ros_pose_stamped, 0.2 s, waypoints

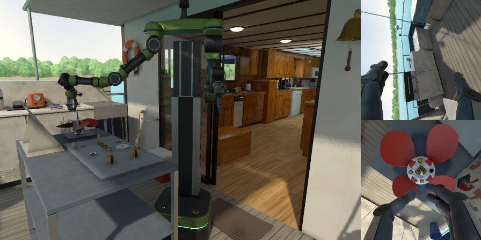R 280 -802 207, -1 -1 -100, 99 14 -1, 18, tips 0 -18 145, 12 17 146, -12 17 146. L 495 312 332, 91 20 -37, -36 -8 -93, 126, tips 0 75 145, 12 -74 147, -12 -74 147. Base. Camera 1697 360 456, -96 -22 -20, -23 97 0
right_pose: {position: {x: 0.2802, y: -0.8024, z: 0.2067}, orientation: {x: -0.655, y: -0.755, z: 0.007, w: 0.002}}
right_gripper: {position: 0.0181}
right_thumb: {thumb_x: 0.0000, thumb_y: -0.0179, thumb_z: 0.1455}
right_index: {index_x: 0.0115, index_y: 0.0173, index_z: 0.1463}
right_middle: {middle_x: -0.0115, middle_y: 0.0172, middle_z: 0.1463}
left_pose: {position: {x: 0.4953, y: 0.3122, z: 0.3316}, orientation: {x: -0.644, y: 0.518, z: -0.351, w: 0.439}}
left_gripper: {position: 0.1261}
left_thumb: {thumb_x: 0.0000, thumb_y: 0.0752, thumb_z: 0.1454}
left_index: {index_x: 0.0115, index_y: -0.0740, index_z: 0.1466}
left_middle: {middle_x: -0.0115, middle_y: -0.0740, middle_z: 0.1466}
base: {forward: 0.0000, left: 0.0000, turn_left: 0.000}

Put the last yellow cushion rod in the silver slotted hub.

right_pose: {position: {x: 0.2908, y: -0.7843, z: 0.2168}, orientation: {x: -0.637, y: -0.771, z: 0.007, w: 0.002}}
right_gripper: {position: 0.0198}
right_thumb: {thumb_x: 0.0000, thumb_y: -0.0189, thumb_z: 0.1455}
right_index: {index_x: 0.0115, index_y: 0.0174, index_z: 0.1462}
right_middle: {middle_x: -0.0115, middle_y: 0.0176, middle_z: 0.1463}
left_pose: {position: {x: 0.4955, y: 0.3124, z: 0.3315}, orientation: {x: -0.645, y: 0.518, z: -0.351, w: 0.439}}
left_index: {index_x: 0.0115, index_y: -0.0741, index_z: 0.1465}
left_middle: {middle_x: -0.0115, middle_y: -0.0741, middle_z: 0.1465}
